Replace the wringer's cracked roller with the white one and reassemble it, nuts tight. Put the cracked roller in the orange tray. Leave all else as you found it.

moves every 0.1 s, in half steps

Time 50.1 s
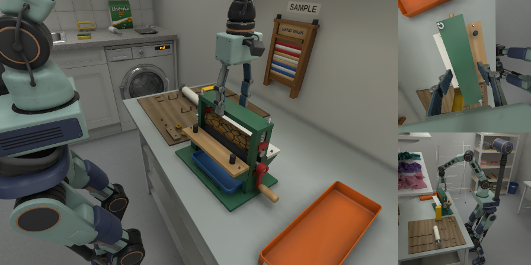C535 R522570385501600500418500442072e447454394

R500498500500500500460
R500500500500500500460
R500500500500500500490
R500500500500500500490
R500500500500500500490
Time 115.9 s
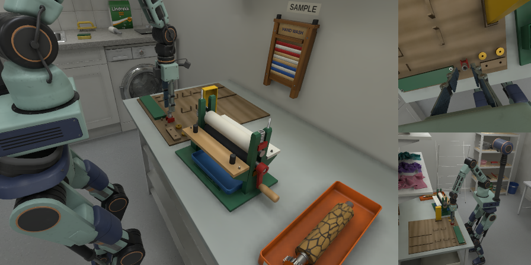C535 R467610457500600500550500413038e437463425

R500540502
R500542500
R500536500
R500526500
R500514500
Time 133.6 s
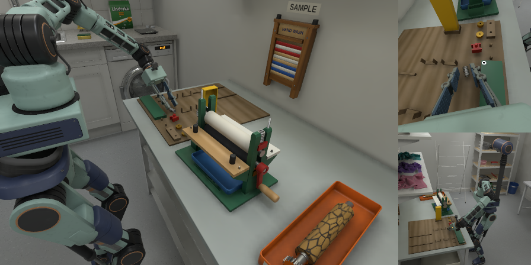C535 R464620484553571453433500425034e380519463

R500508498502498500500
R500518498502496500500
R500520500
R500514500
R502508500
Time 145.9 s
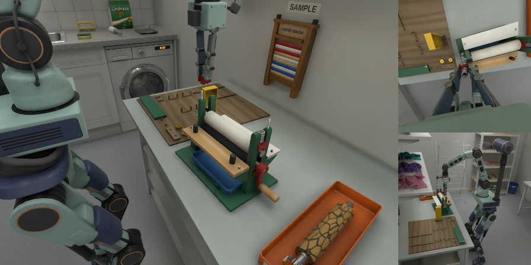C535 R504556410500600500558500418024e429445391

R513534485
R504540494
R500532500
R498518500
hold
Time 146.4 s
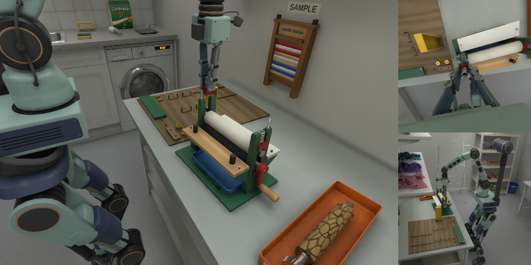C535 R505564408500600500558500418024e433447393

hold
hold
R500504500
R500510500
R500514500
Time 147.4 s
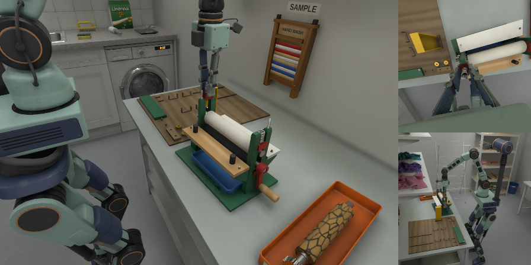C535 R505568408500600500558500418024e435448393

hold
R500518500
R500536500
R500544500
R500542500
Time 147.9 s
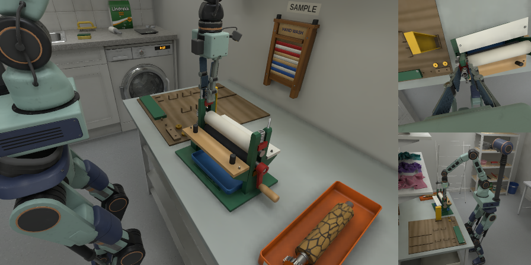C535 R505575408500600500558500418024e438450395

R500536500
R500530500
R500516500
hold
hold
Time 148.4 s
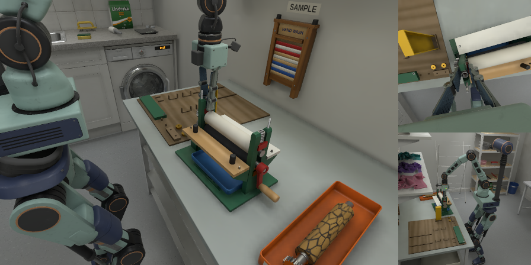C535 R506581408500600500558500418024e441451396

R500502500498500502514
hold
R500502500500500500500
hold
R500488500
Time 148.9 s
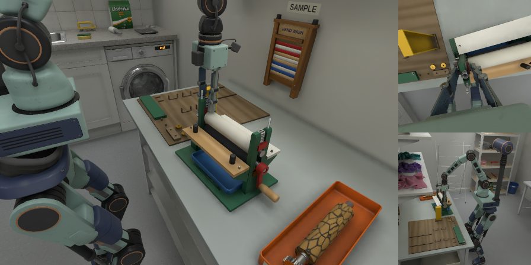C535 R505581408500600499558500418038e442452397

R500472502
R500454500
R500446500
R500440500
R500440500
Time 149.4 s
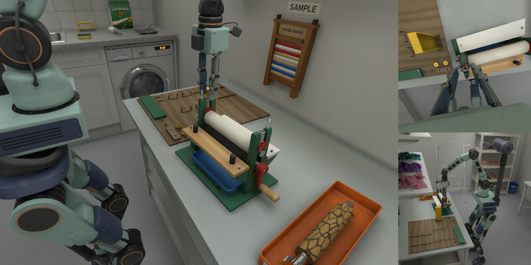C535 R505569408500600500558500418038e435448394

R494448508500504500536
R481458525500512500500
R461474548500522500500
R444496567500530502500
R438514579500536502500
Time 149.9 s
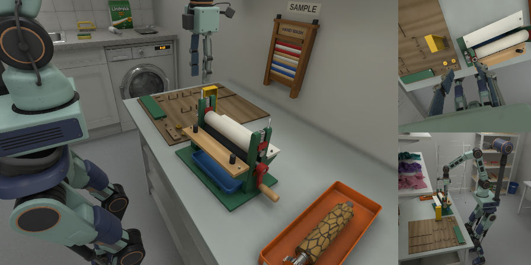C535 R498560418500600500544500410072e427445393

R436526581500542500500
R436530579500546500500
R436534577500548500500
R438540577500550500500
R440544577502552500500
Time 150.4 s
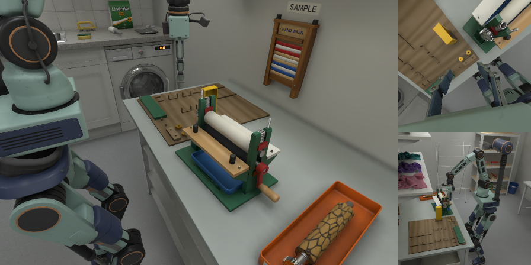C535 R481568440500600499503499400074e423445400

R440546573502552500500
R440548573502552500500
R440550575502554500500e485522561
R442552571502552500500
R442554571502550500500
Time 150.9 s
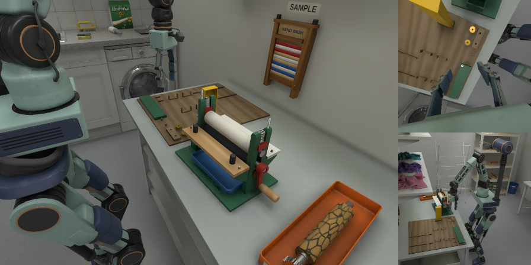C535 R464582460500600500455500411074e420451416

R444556569502550500500
R446560567502548500500
R446562567502544500500
R448564565502540500500
R448568563502536500500
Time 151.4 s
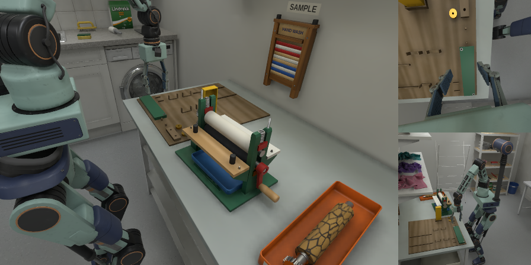C535 R450599479501600500422500438074e414462434

R453572558502528500500
R459572550502518500500
R470564536502510500500
R485544519
R494524508
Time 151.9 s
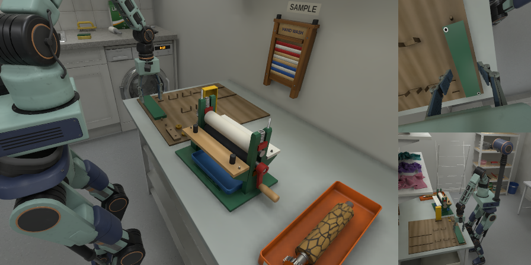C535 R440616491501600500413501451074e410475448

hold
hold
hold
R502514498
R502528498
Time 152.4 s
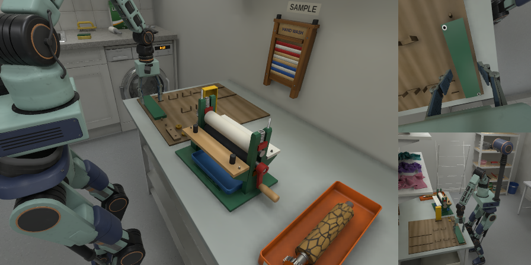C535 R440618491501600501413501451074e410477449

R502532498
R502526498
R500514500
hold
hold
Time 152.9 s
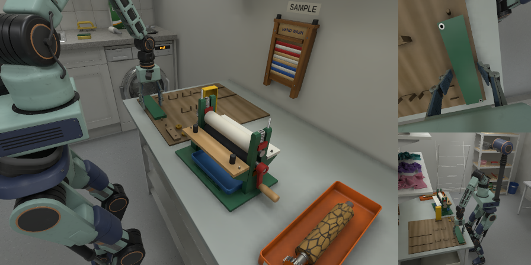C535 R441624491501600501413501451074e412480451

R500500500500500502460
R500500500500500502460
R500500500500500500460
R500500500500500500460
R500500500500500500490
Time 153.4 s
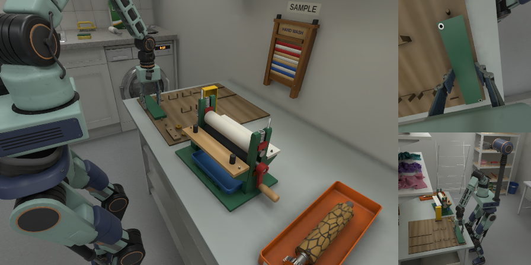C535 R440624491500600501413500451057e412480451

R500500500500500498490
R500500500500500498490
hold
hold
hold
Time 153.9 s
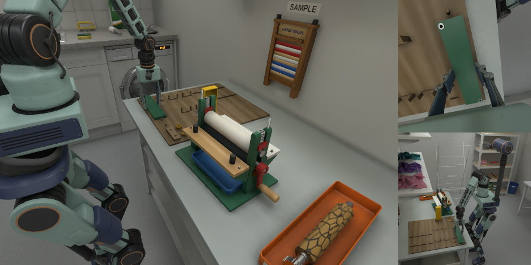C535 R440624491500600501413500451057e412480451

hold
R500486500
R500470500
R500450498500498500500
R500436494
R503428490
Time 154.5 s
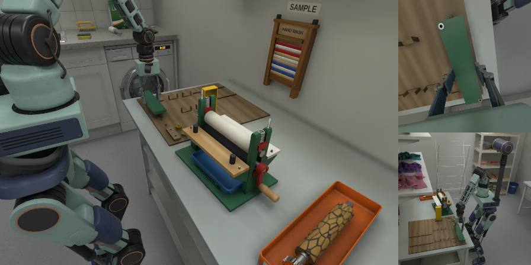C535 R440615490500600501413500450057e410474447

R503426484
R505428474
R508430466500498500500
R512428459
R515430451
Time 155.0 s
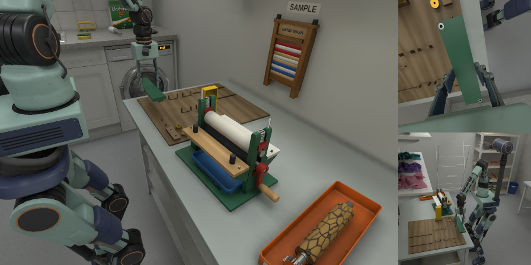C535 R442595482500600501414501449057e407460433

R519434443498498500500
R521438439
R525444437
R525450437500498500500
R529456438
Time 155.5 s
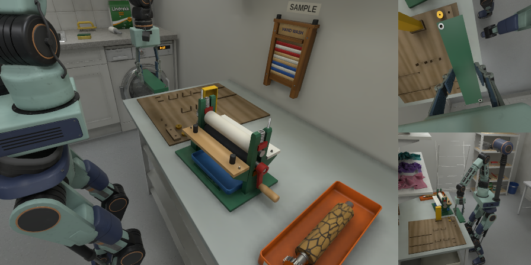C535 R448580466500600501415501448057e408449416

R529460439
R531464442498498502500
R531466442
R533470446
R531472446500498498500
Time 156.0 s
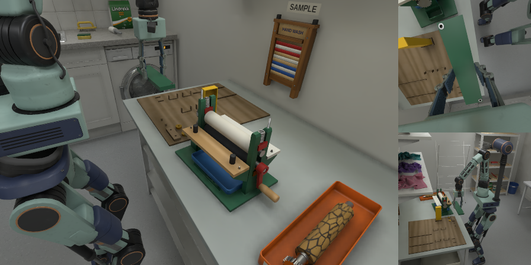C535 R456570449500600500415500447057e409443402

R533474448
R533476448
R537478450
R537480452500498500500
R537480452
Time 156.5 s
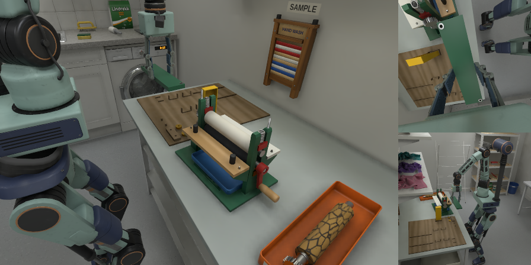C535 R466565435500600501416501446057e410441392

R537480452
R539482452498498500500
R541484452
R541484454
R543484452
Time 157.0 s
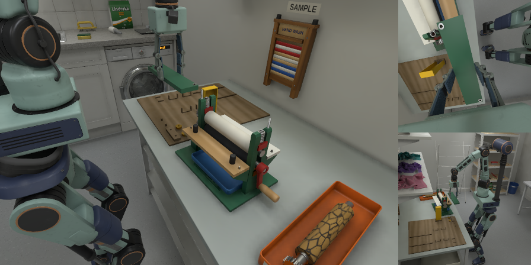C535 R476560422500600500417500445057e412441389

R545486452500498500500
R547486452
R551486451
R551486453
R555488453500498498500
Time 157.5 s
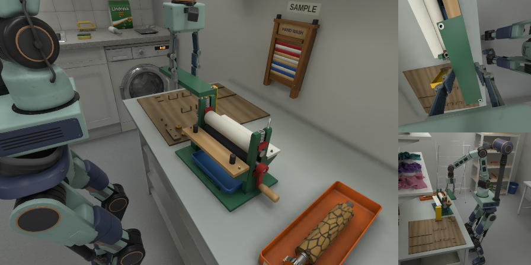C535 R489557408499600501417500444057e416442391

R557490451
R559492451
R563492451
R565494451
R569498452498498498500
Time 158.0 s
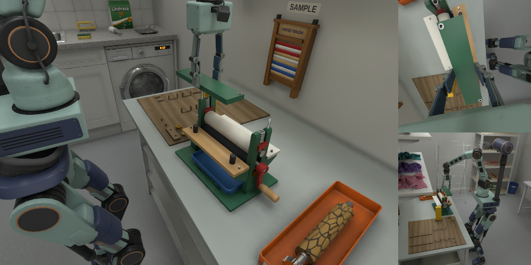C535 R506556395499600501418500443057e428446396

R566502458
R560506463e553528519
R550510471
R537514478
R523514487
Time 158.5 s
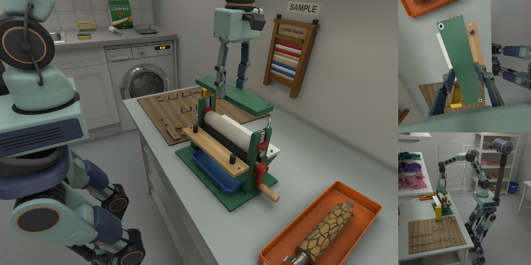C535 R521559385500600500419500442057e442453400

R510512495
hold
R500500500
hold
hold
R498498500
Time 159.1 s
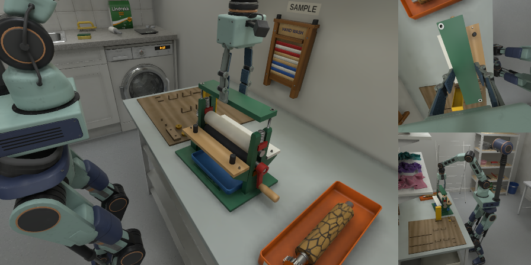C535 R522561385500600500419500442057e444454400

R498502498502502500500
R498510498
R498514498
R498508500
hold
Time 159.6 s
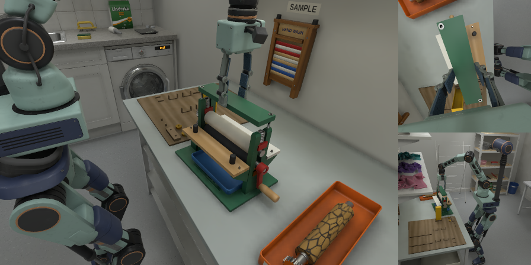C535 R522564384500600501418501443057e445455400

hold
R500502500
R500508500498498502500
R500514500
R500518502500500500500
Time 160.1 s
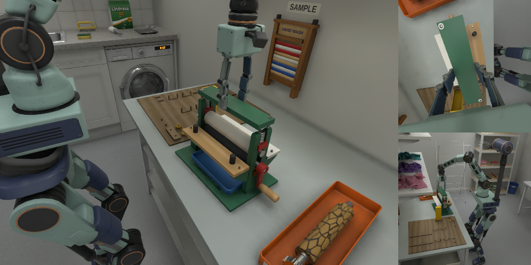C535 R522566384499600500419499442057e446456401

R500520500
R498518500
R500510500
hold
hold
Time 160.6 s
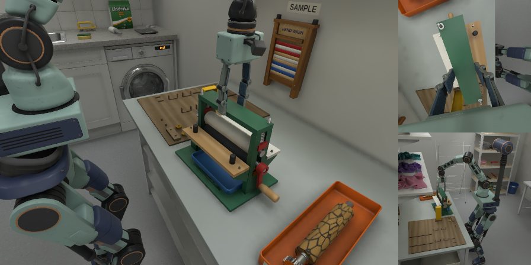C535 R522570384500600500418500442057e448457402

R500504500500500500517
hold
hold
hold
hold
hold
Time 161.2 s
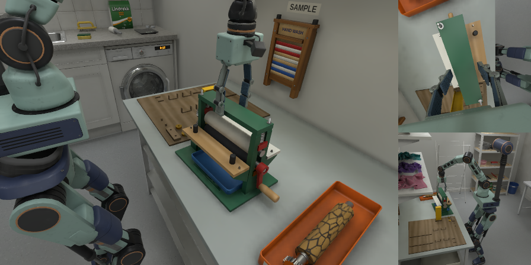C535 R522570384499600500418500442074e448457402

R500486500
R500460500
R490442505500494500466
R469440516500482500500
R446456533500470500500
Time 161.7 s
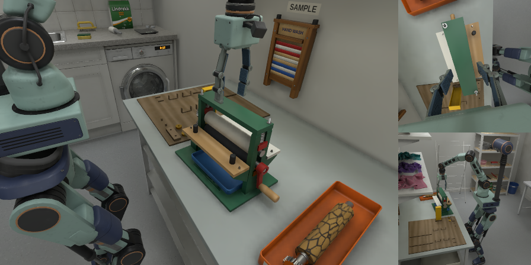C535 R519560386500600500422500437067e441452399

R425480552500460500500
R418506564500452500500
R422526570500448500500
R432544570500446502500
R440558571500442502500
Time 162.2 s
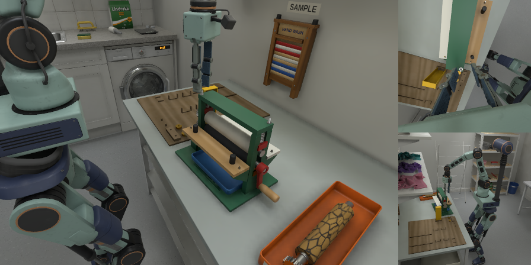C535 R499563403500600500457500410040e426445395

R448568569500440500500
R454576568500440500500
R465582562500442500500
R473590559502444500500
R477594551502448500500
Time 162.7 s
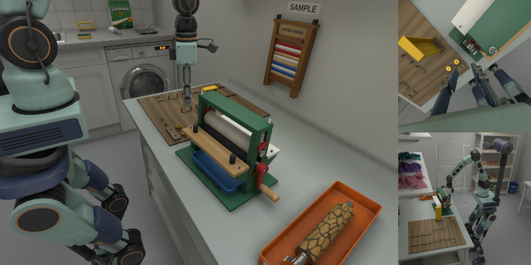C535 R488584421500600499512499401040e431450405

R484596545502450500500
R488600537502454500500
R494602530502464500500
R495592520502474500500
R499568510
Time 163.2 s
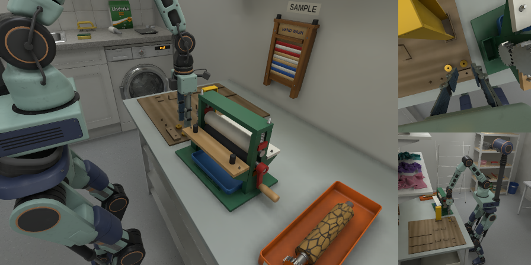C535 R485611431500600500549500413040e447463416

R500544504
R500524502500500498500
R500512500
hold
hold
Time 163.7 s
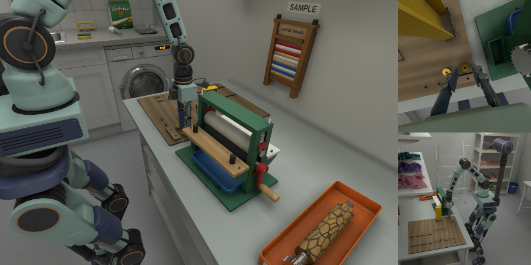C535 R485618431501600500550500413040e451468419

hold
R500512500
R500524498500502502500
R498528498
R498522500
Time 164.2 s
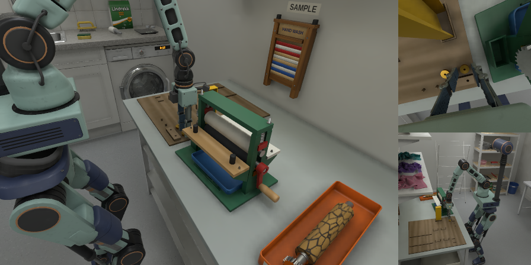C535 R485622431500600500549500413040e454471419

R500512500
hold
hold
R500500500502500500477
hold
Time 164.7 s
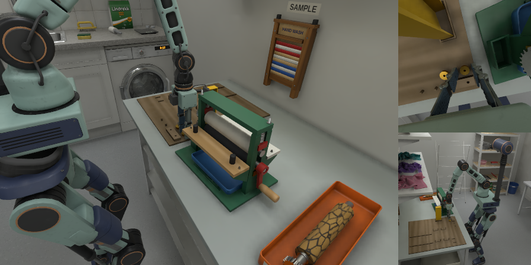C535 R485624431500600500549500413037e455472419

R500500500500500500500
hold
hold
hold
hold
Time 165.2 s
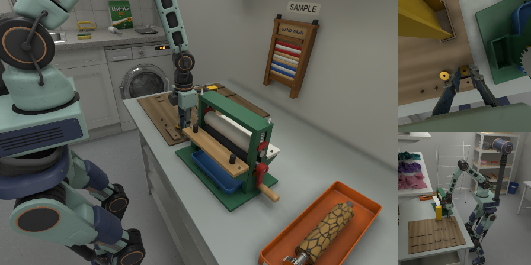C535 R485624431500600500549500413025e455472419

hold
R500486500
R498468496
R493444482500498500500
R488426461e452440465
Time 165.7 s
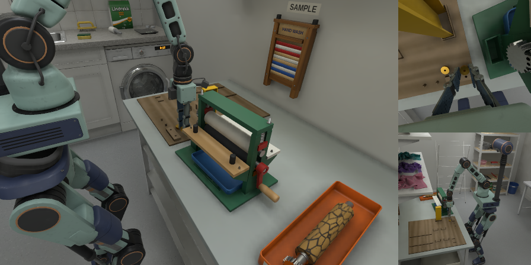C535 R484615429500600501550500413025e451467416

R487416445
R485414435500498500500
R490416427498496500500
R496418426
R502420426498498502500
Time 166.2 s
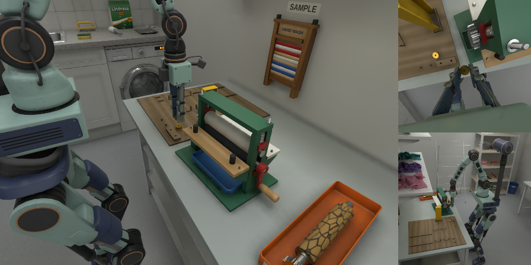C535 R481592410501600501551500414025e435450400

R510420422498498502500
R518424423498496502500
R528424423
R538430424498498500500
R548432424498496500500
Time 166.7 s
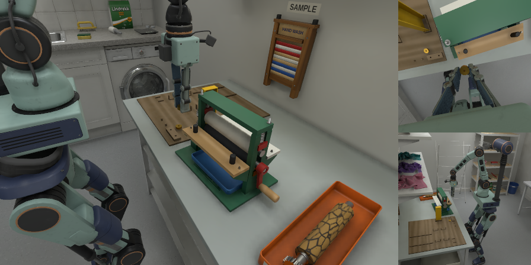C535 R488571389500600501554500416025e423443385

R560436429
R570442434
R579452442498498500500
R587460447498496500500
R593468455
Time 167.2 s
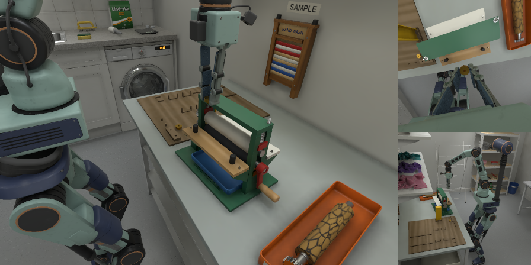C535 R508557372499600500556500417025e431445383

R600478461500498498500
R606488468500498498500
R608498474500498498500
R603512484
R593522489498498498500
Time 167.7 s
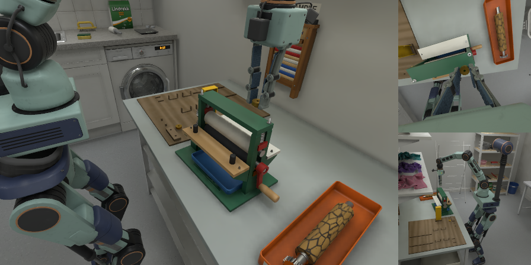C535 R536556365499600500557501418025e454457384

R564528495
R534526500
R510514501
hold
hold
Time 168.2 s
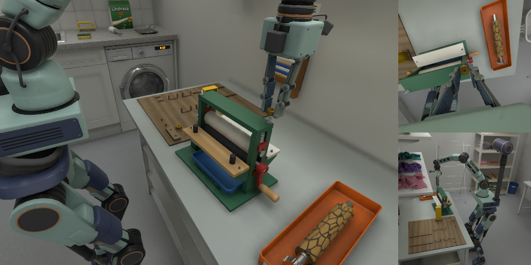C535 R543561364500600499558500418025e462463383

hold
hold
R500504500
R500508500502502500500
R500514500
R500514498
